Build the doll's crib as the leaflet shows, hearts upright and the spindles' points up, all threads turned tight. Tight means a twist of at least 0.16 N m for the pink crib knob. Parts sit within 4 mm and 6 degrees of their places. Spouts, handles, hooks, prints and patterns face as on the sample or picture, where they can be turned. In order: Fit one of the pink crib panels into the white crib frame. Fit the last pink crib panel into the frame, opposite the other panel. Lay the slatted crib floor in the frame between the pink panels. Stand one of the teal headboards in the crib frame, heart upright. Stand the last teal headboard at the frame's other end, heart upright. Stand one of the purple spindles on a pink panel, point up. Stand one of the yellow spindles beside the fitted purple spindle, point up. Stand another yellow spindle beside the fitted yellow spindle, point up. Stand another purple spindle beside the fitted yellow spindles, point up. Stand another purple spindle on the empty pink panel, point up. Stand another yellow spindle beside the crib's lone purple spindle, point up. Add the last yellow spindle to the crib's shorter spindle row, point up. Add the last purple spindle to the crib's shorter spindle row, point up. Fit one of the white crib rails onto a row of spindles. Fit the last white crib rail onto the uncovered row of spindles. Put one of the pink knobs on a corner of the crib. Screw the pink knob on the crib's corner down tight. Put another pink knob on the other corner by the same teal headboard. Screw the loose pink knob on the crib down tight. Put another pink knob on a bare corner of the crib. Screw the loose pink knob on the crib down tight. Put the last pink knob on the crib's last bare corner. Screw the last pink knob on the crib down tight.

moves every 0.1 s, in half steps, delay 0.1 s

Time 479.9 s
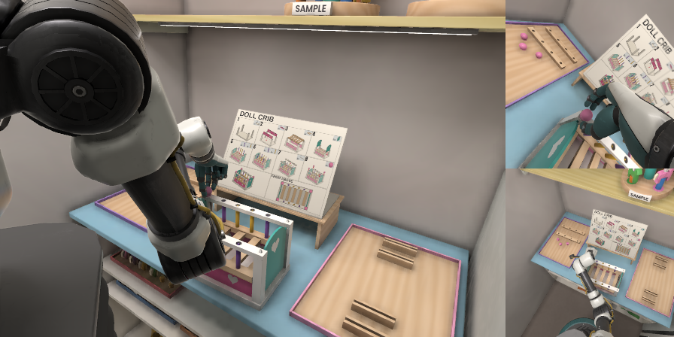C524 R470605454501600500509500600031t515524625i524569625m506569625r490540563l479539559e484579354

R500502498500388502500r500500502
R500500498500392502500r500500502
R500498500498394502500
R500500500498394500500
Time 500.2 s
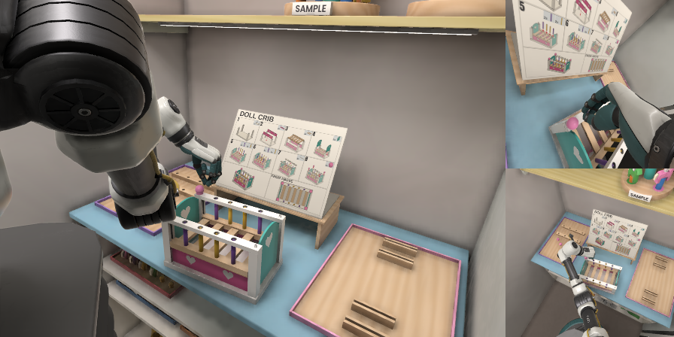C524 R470599454500600500598500517002t515539624i524556626m506555626r490541563l478540557e455570371

R490500501502458500500i499513499r500500502l500500502
R490502501500458500500r500500502l500500501
R490500501500458500500
R490500501500458500500
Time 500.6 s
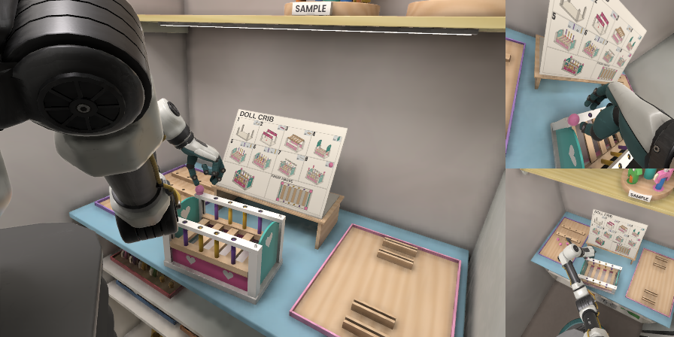C524 R469598454500600500590500543035t515522624i523571625m506572625r490541565l479539559e457574366

R490502501500458500500
R490500501502456500500
R488500502502456500500
R490500501500456500500
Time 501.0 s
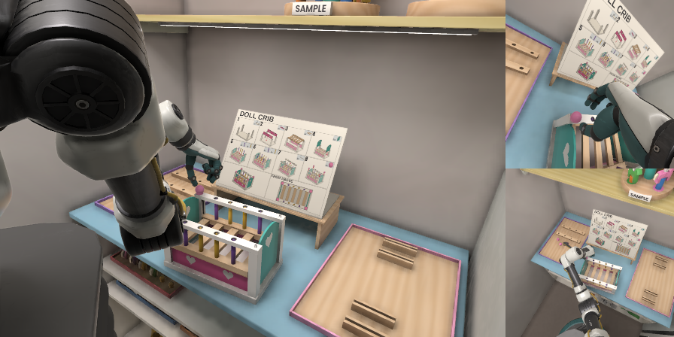C524 R467598455500600500573500568036t515521624i523572625m506572625r490541566l479539560e460577362

R490500501500458500500
R490502501500458500500
R490502501500462500500
R492500501500470500500
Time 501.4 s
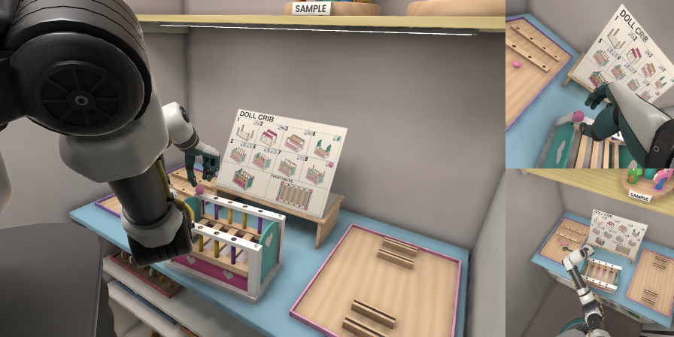C524 R465598456500600500551500586036t515521624i523572625m506572625r490541566l479539560e465579360

R494500501502480500500
hold
hold
hold
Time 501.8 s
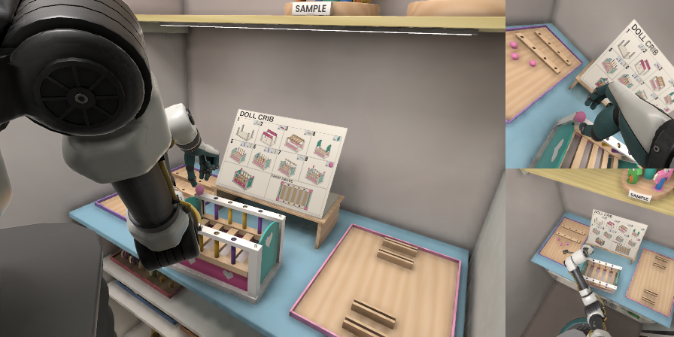C524 R464598456501600501541499591036t515521624i523572625m506572625r490541566l479539560e466579359

hold
R500500498
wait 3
R500516498t501503500i500499500m500499500
R500530498t501508499i500497500m500496499r500500499l500500499
R500540498t500503500i500499500m500498500r500499500l501500500
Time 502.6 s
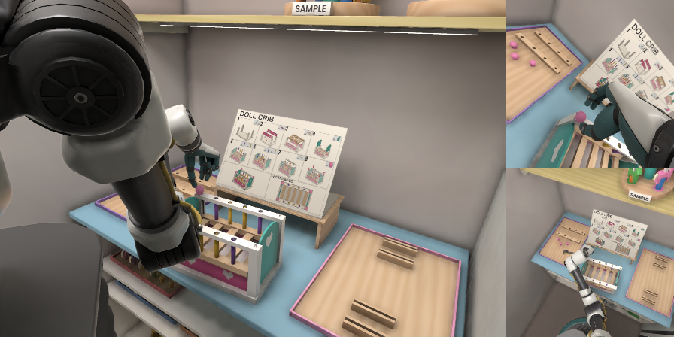C524 R465601456501600501541499591032t515524624i523571625m506571625r490541566l479539559e467579358

R498536498t501508499i500496500m500496499r500500498l500500499
R498524498t500501500i500499500m500499500r500500501l500500501
Rt500507499i500496499m500496499r500500498l500500498
Rt500496501i500501500m500501501r500500501l500500501
